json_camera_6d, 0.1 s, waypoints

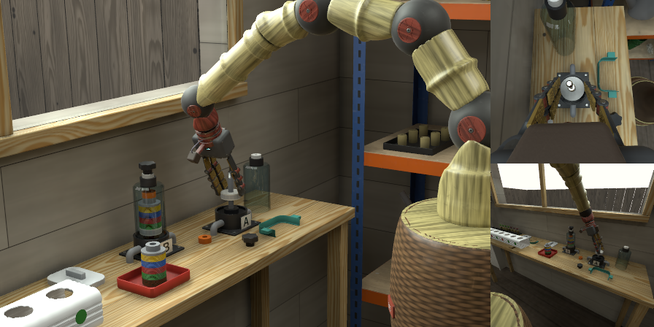R -40 61 2093, 27 76 59, 83 13 -55, 52. Base. Camera 695, -2 -97 -25
{"arm": {"position": [-0.040, 0.061, 2.093], "rotation": [0.493, -0.635, 0.595, 0.826, 0.128, -0.548], "gripper": 0.052}, "base": [0.000, 0.000, 0.000]}

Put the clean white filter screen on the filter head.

{"arm": {"position": [-0.040, 0.085, 2.100], "rotation": [0.490, -0.635, 0.597, 0.828, 0.125, -0.547], "gripper": 0.040}, "base": [0.000, 0.000, 0.000]}
